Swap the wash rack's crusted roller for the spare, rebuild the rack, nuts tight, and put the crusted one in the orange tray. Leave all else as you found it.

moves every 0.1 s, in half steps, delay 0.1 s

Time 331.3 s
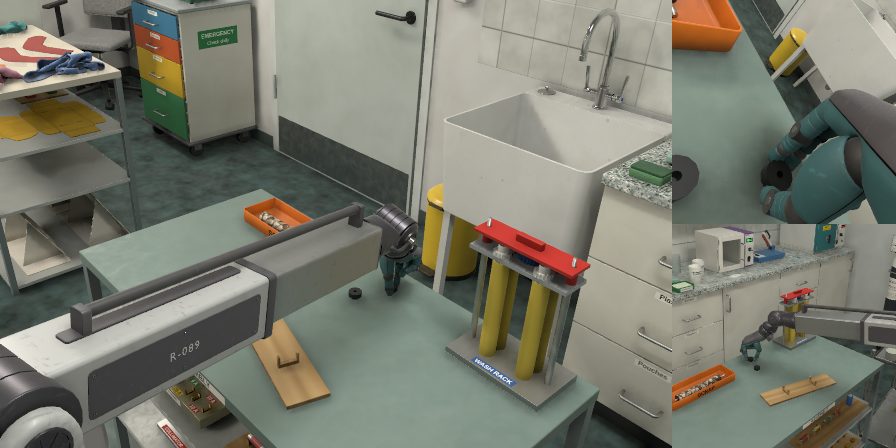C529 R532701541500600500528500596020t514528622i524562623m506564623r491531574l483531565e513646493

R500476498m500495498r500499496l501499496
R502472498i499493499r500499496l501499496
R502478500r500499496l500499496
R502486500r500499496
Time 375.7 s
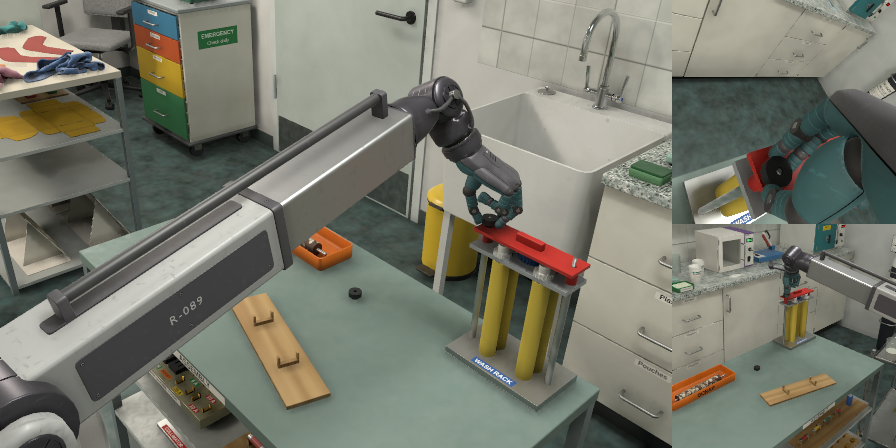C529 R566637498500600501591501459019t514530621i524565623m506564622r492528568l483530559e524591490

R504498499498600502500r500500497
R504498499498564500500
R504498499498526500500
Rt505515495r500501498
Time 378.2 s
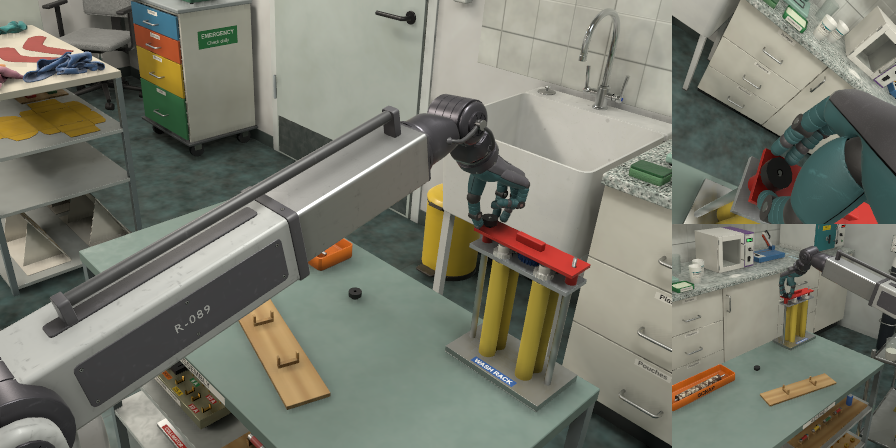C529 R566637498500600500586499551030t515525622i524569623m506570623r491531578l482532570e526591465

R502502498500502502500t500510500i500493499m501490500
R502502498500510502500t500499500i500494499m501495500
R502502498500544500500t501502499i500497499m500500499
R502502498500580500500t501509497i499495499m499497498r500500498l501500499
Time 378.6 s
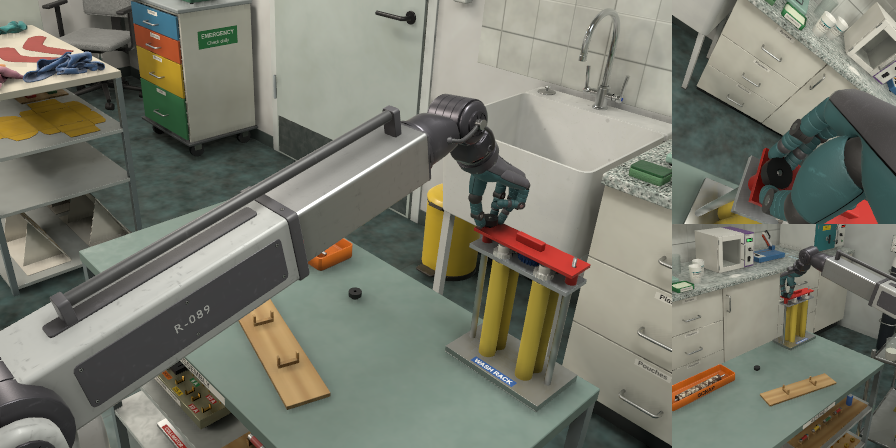C529 R567637498500600500589500545022t515527623i524564623m507565624r491531578l482532570e525591468

R502500498500598500500t502515495i499493499m499494497r500499496l502499496
R503500497500604500500t502516495i498492499m500492497
R503500497500606500500m500492497r500499496l502499496
R503500497500604502500r500499496l501499496
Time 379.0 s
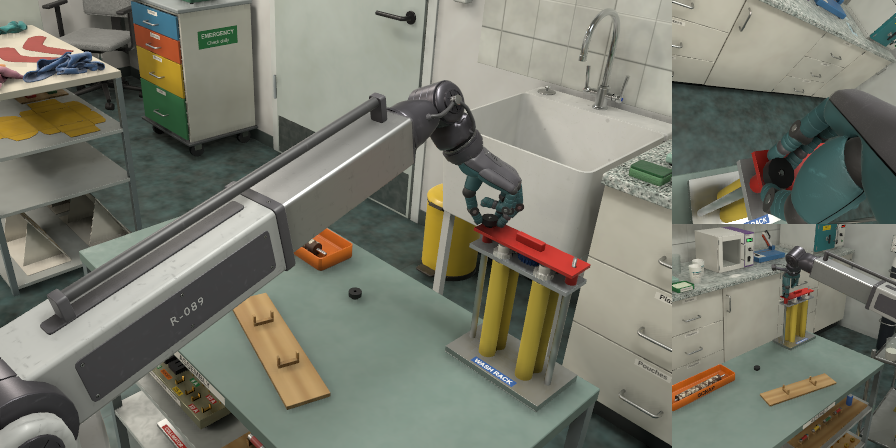C529 R567637498500600501597500475019t515529622i524563623m506565622r492530575l483531567e523591485

R503500497500602502500r500499496l501499496
R501500496498596502500r500499496l501499496
R500500498498562502500r500499496l501500496
Rt501515495r500499496
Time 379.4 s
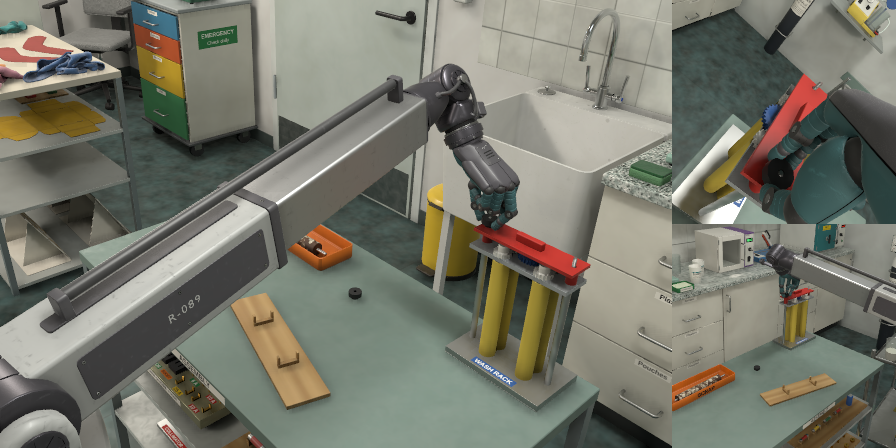C529 R567637498500600501557500418019t515529622i524562623m506564622r492529571l484530561e532590501

Rt501513496i499495499m500494498r500499496
R501500496500500500500t501514496i499494499r500499496l500501498
Rt501515495r500500496
Rm499493498
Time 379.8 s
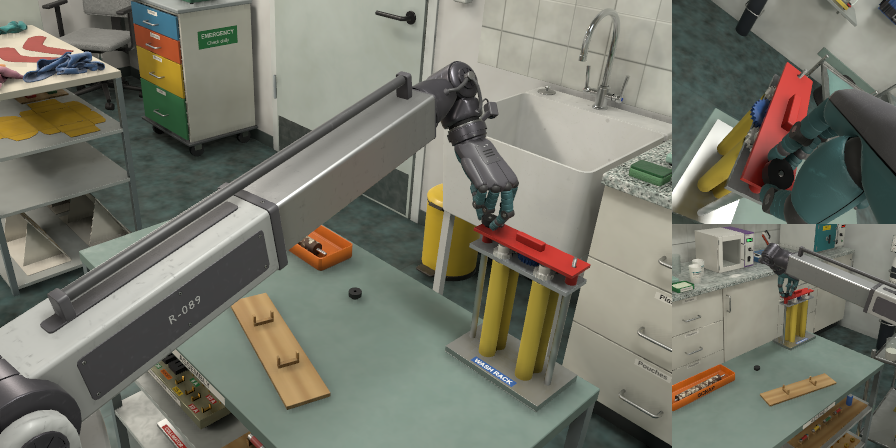C529 R567637498500600500553500415019t515529622i524562623m507564622r492528567l484531558e532590501

R500500498t501512496i499495499m499495498
R500498498t500504499i500498500m500498500r500500501
R500498500500496500500t500499500i500501500m501500500
Rm501501500
R500498500500490500500t500499500i500501500m500501499
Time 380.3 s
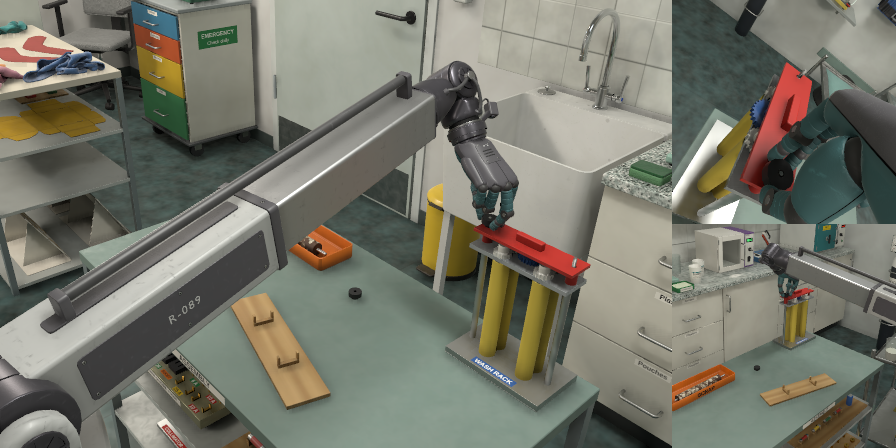C529 R567637498500600500554500416022t515527622i524564623m507565623r492528567l483531557e532590501

R500500500500454500500t500499500i500501500m500501499
R500500498500416500500t500497500i499503500m500503500
R498498498500396500500t500495500i499508500m500506500r500500503l500500502
R500498498500392500500t500496500i499510499m500506500l500499506
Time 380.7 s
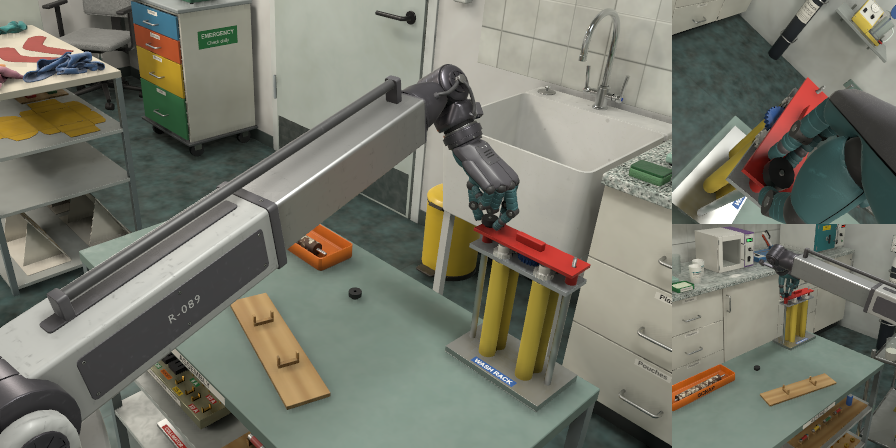C529 R566637499499600500589500454029t515525622i523568623m507569623r492528568l483531558e524591490

R500498498500392498500t500499500i500506499m500503500r500500503l499500508
R503498497502390498500i501501500r499502506
R501500496502390498500r499502505
R503500495502392498500i500498500r499502505l500501502
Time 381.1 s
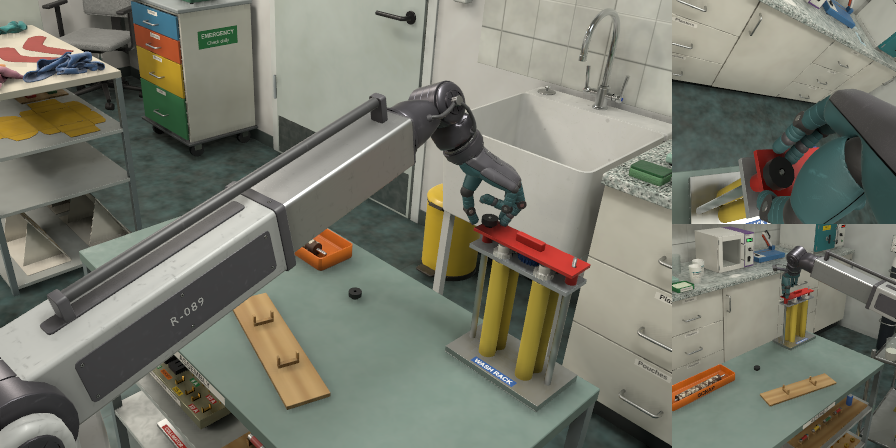C529 R566637499499600499598501522034t515523622i524573623m507572622r492529573l482531565e524591470

R503498495502394498500r500501503l500501502
R505498497502394498500r500501502l500501505
R505498497502392500500
R505500497502392500500
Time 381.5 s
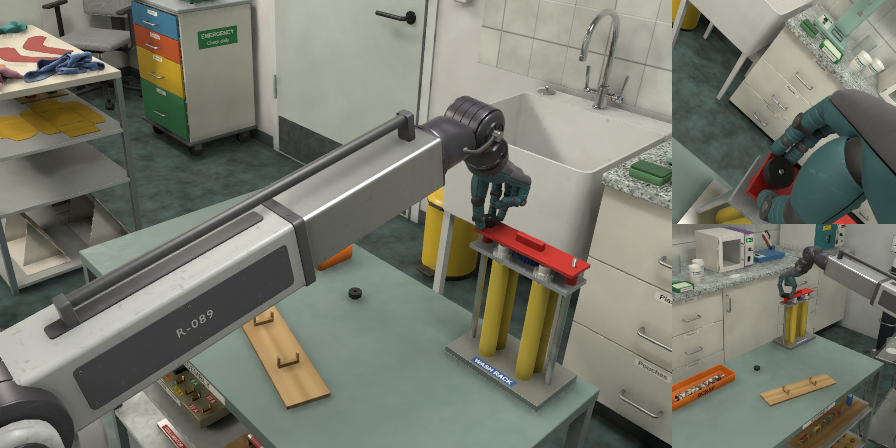C529 R566637498501600499554501584033t515523622i523572623m507572622r491531577l482532568e537591458

R505500497502392500500
R505500497502398502500
R504498499502436502500
R504498499502476502500
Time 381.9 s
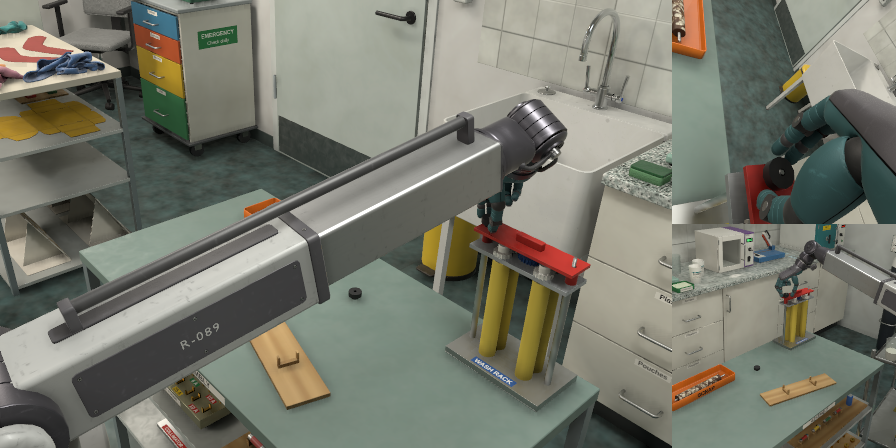C529 R566637498501600500480500598033t515523622i523572623m507572622r491531578l482532570e555591459

hold
hold
Rt500502500m500499500
R502500498t500505500i500496500m500496500
Rt500509500i500493500m500492500
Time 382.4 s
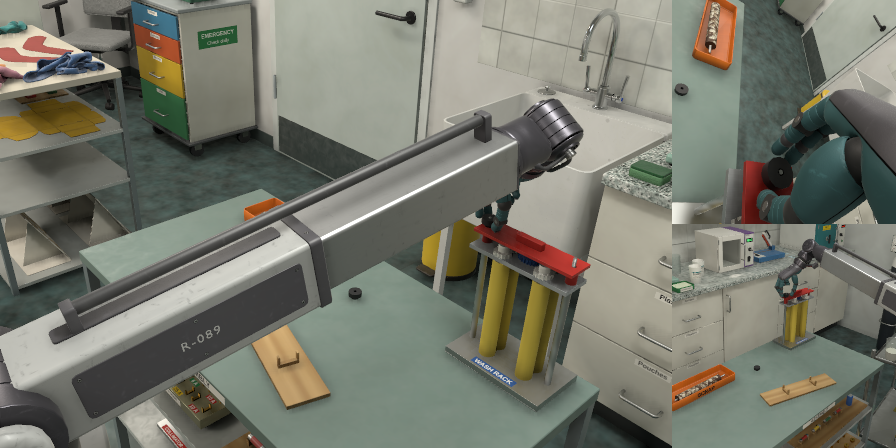C529 R566637498500600500478500598032t515524622i523572623m507571622r491531578l482532570e556591459

R502500500500502500500t500507500i500490500m500490500
Rt500501500i500495500m500496500
Rt500508497i500498499m499498499
R502500498500504500500t503524490i499492497m499492496r500499496l501500498
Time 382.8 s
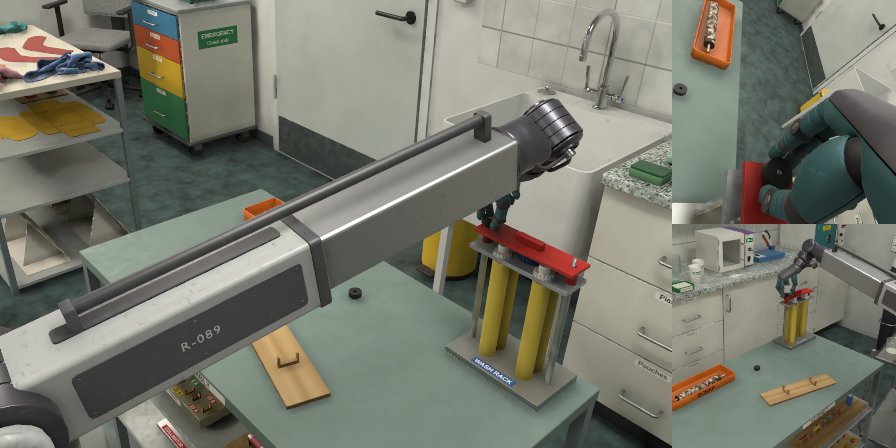C529 R566637499500600500479500598022t515528623i524565623m507565623r491531578l482532570e556591459

R503500497500516500500t505537481i498484494m499484492l501499496
R500500498500528500500t506539478i497480493m499482491r500499496l502499496
R500498500500534500500t506538479r500499496l502499496
R500498500502534500500r500499496l502500496
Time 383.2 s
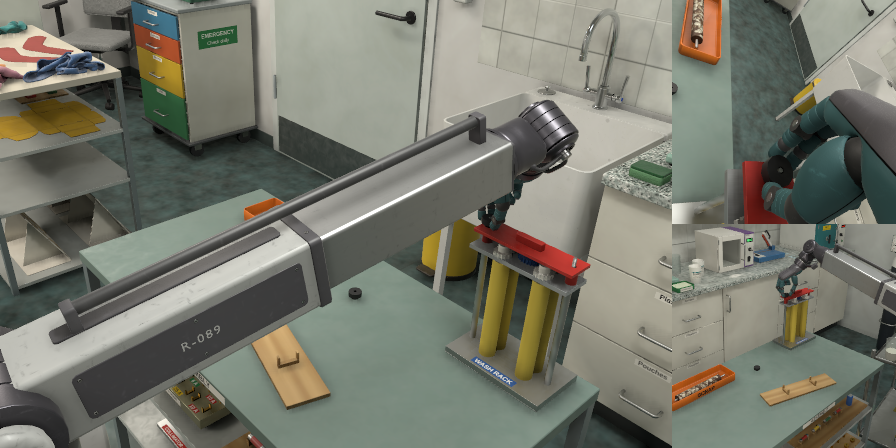C529 R567637498500600500493500600017t514532621i524565622m506563622r491530575l483531566e551591457

R500498500502536500500r500499496l501499496
R500498500500536500500i497479493r500499496l501499496
R502498500500536500500r500499496l500500497
R502498502500534500500
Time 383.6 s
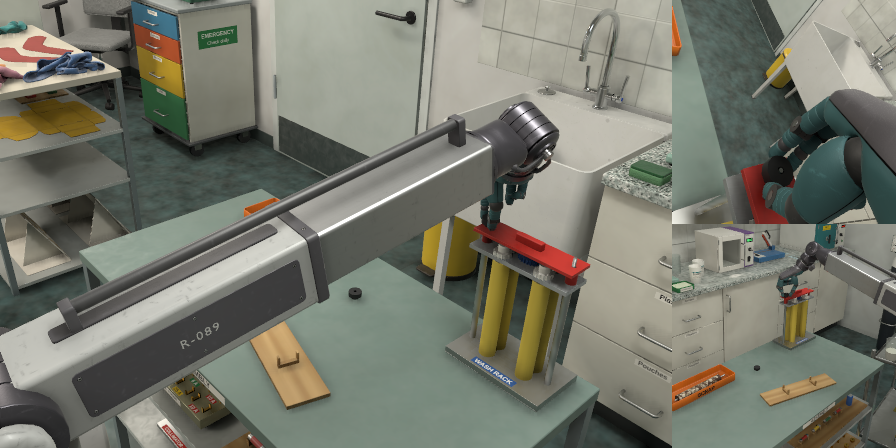C529 R567637498500600500519500598017t514532621i525565623m506563622r492529571l484530560e544591456

R502498500500534498500r500499496l500501499
R502498500500536498500r500500496l500501498
R502498500500536500500
R502498500502534500500t508538479r500500496
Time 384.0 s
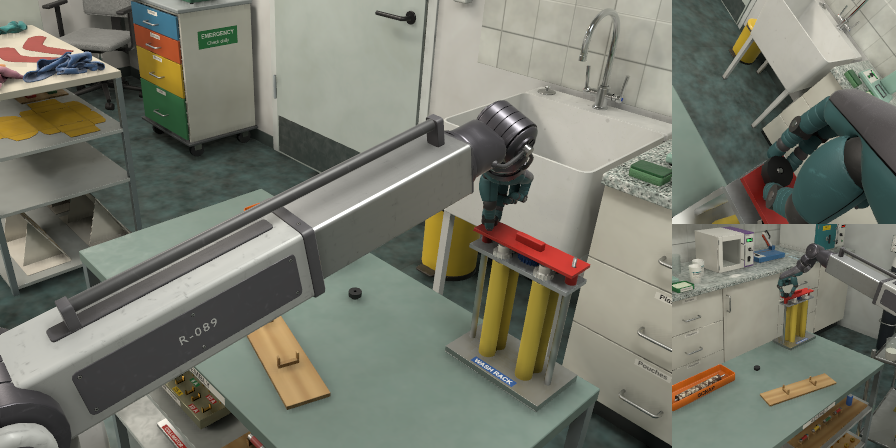C529 R567637498500600500544500590017t513531621i525564622m506563622r492528567l483531558e538591457

R502498500502534500500
R502498500500536500500
R502498500500536500500
R502498500500536498500
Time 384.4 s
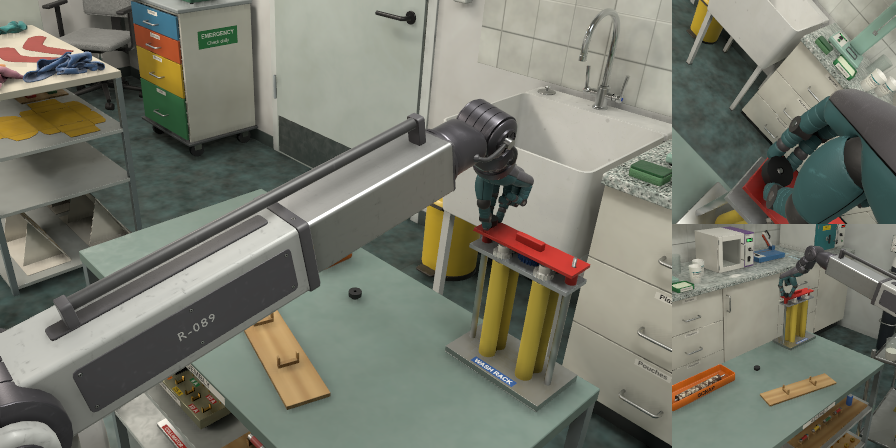C529 R566638498499600500565500576017t513531621i525564622m506563622r492528565l483531556e532591460

R502498500500536498500t510538479i495479493r500501498
R504498501500536500500
R504498501500534500500
R504498501500534500500
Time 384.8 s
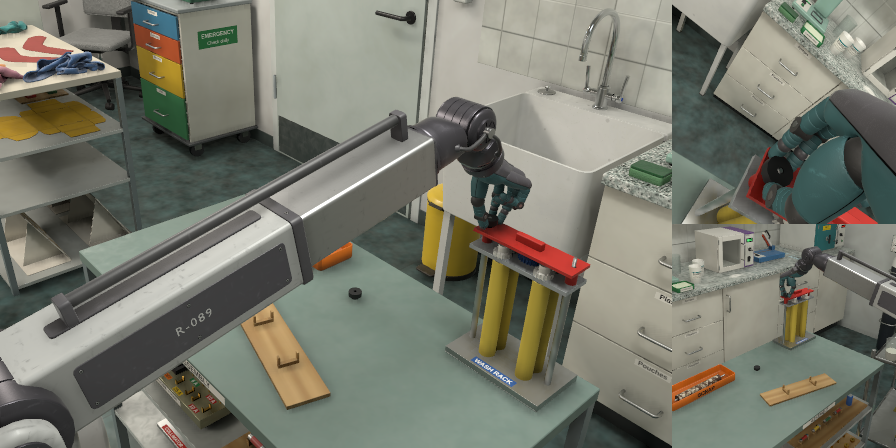C529 R566638498500600500584500554018t515531622i523565623m505563622r492529564l483531556e527591464

R504498501500536500500
R504498501500536500500
R504498501500536500500
R504498501500536500500
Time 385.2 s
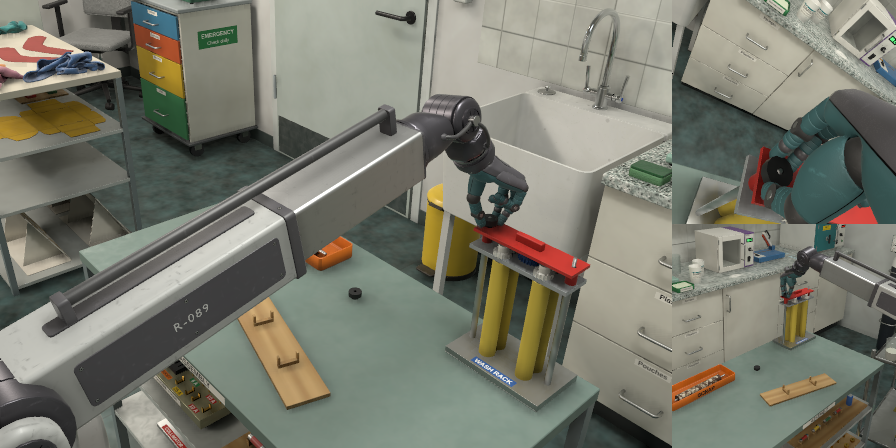C529 R566638498500600500594500534017t515531622i523565623m505563622r492529564l483531556e524591469

R504498501500536500500
R504498501500536500500
R504498501500536500500
R504498501500532500500
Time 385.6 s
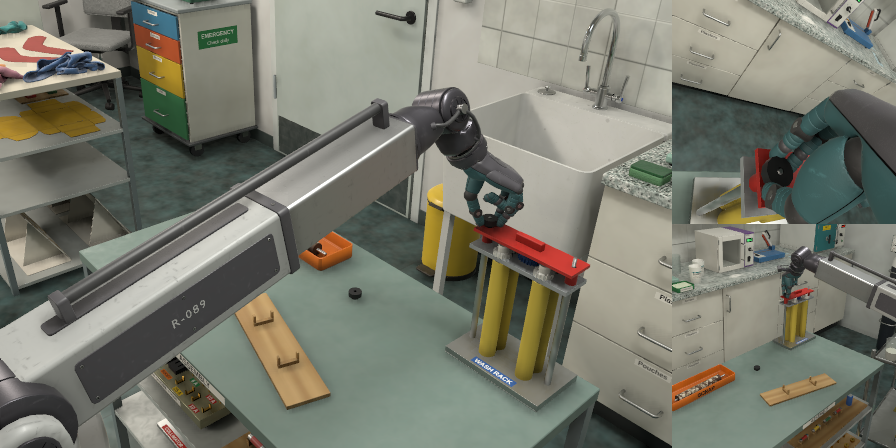C529 R566638498500600501600500505017t514531621i523564623m505563622r492529564l483531556e522591475

R504498499500520500500
R504498499
hold
R504498499498502500500
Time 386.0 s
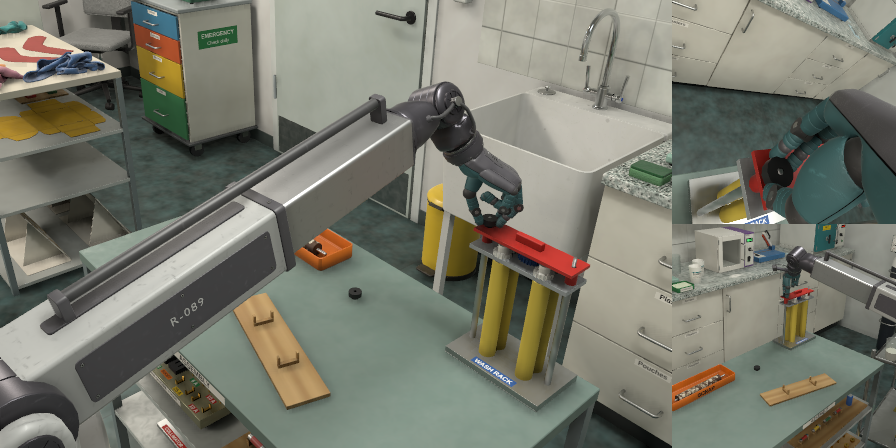C529 R566638498500600501600500496017t513531621i523564623m505563622r492529564l483531556e522591478

hold
hold
R502496498t508530486i498484495m500488495
R502496498500500500500t503511497i499494499m500496499r500500499
R502496498500498500500t500499500i500501500m500500499r500500501l501500500
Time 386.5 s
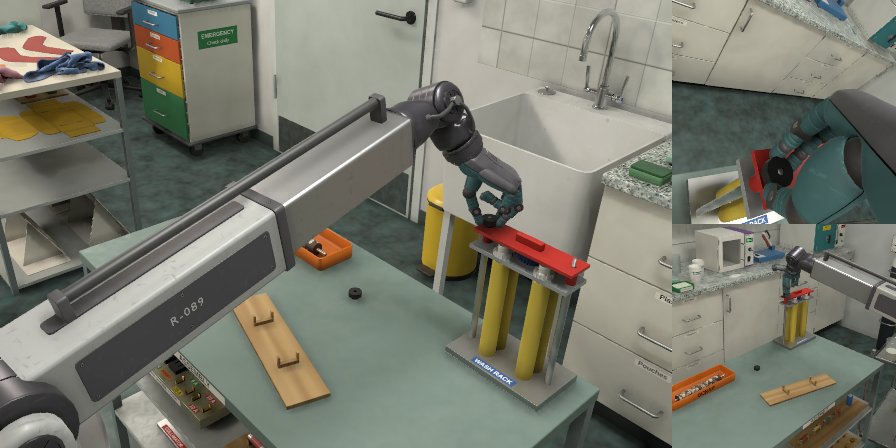C529 R566637498500600500600500496018t513531622i523565623m506564622r492529564l483531556e522591478

R502496498500492500500m500500499r499500500l499500500
R502496498500464500500t500500499i500501500m500500499r500500499l499500500
R502498498500434500500t500500499m500501500r500500499l500500501
R501498496500418500500t500498499i500503500m500503500l501500500
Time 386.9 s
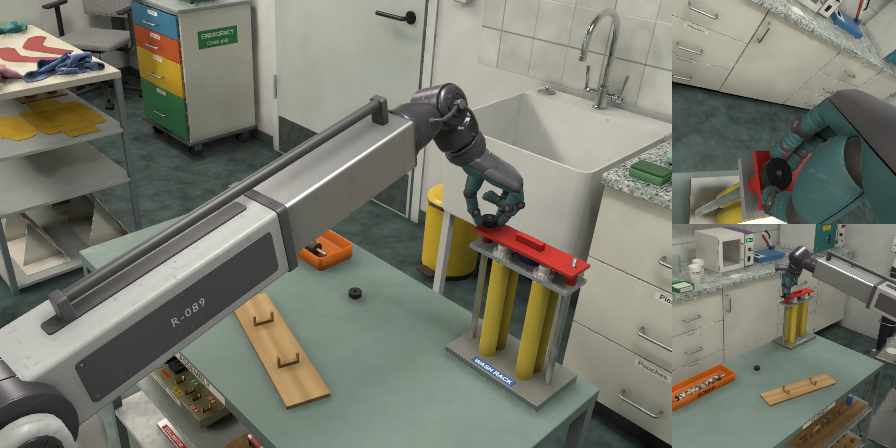C529 R567637498500600499598500522023t513528622i523567623m505565622r492529564l482531556e523591472

R501500496502414500500t501493500i500507500m500508501r500500503l501500504
R502500498502414500500m501509501r499501506l500500504
R502500498502420498500t501496501i500504500m501505501l500500509
R503498497502450498500t501500500i501500500m501501500
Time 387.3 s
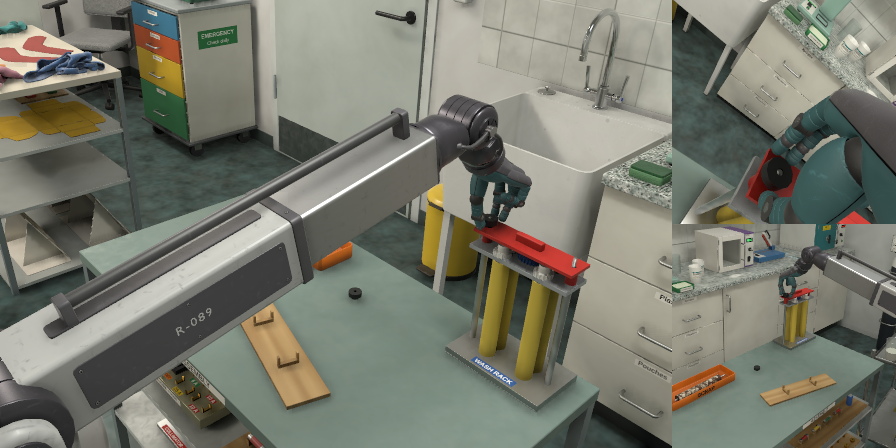C529 R566637498501600500563500577037t514522622i523573623m506574623r491530571l483531562e531591460

R503498497502482500500i501498500m500498500r500501503l500501508
Rr500501503
Ri500499500r500501503l500501506
Rr500501503l500501502
